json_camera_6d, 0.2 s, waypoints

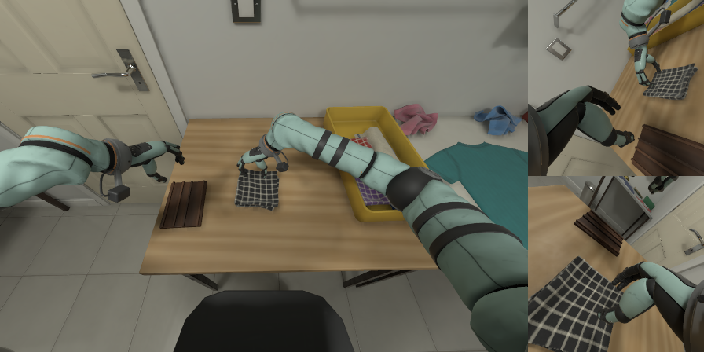R -32 -6 609, 5 62 79, -98 -13 16, 47, tips 13 10 104, 18 69 105, 3 69 105. L -224 -16 465, 8 46 88, -50 79 -36, 44, tips 13 -11 105, 18 -67 105, 3 -68 105. Base. Head 0 46. Camera 548, 0 -59 -81
{"right": {"position": [-0.032, -0.006, 0.609], "rotation": [-0.201, 0.776, -0.597, -0.979, -0.130, 0.159], "gripper": 0.047, "thumb": [0.013, 0.010, 0.104], "index": [0.018, 0.069, 0.105], "middle": [0.003, 0.069, 0.105]}, "left": {"position": [-0.224, -0.016, 0.465], "rotation": [0.863, 0.409, -0.297, -0.499, 0.786, -0.365], "gripper": 0.044, "thumb": [0.013, -0.011, 0.105], "index": [0.018, -0.067, 0.105], "middle": [0.003, -0.068, 0.105]}, "base": [0.000, 0.000, 0.000], "head": [-0.001, 0.801]}

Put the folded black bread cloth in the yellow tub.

{"right": {"position": [-0.060, 0.005, 0.608], "rotation": [-0.097, 0.802, -0.589, -0.995, -0.059, 0.083], "gripper": 0.048, "thumb": [0.013, 0.009, 0.104], "index": [0.018, 0.069, 0.105], "middle": [0.003, 0.070, 0.105]}, "left": {"position": [-0.224, -0.016, 0.465], "rotation": [0.863, 0.409, -0.297, -0.499, 0.787, -0.364], "gripper": 0.044, "thumb": [0.013, -0.011, 0.105], "index": [0.018, -0.067, 0.105], "middle": [0.004, -0.068, 0.105]}, "base": [0.000, 0.000, 0.000], "head": [-0.001, 0.801]}
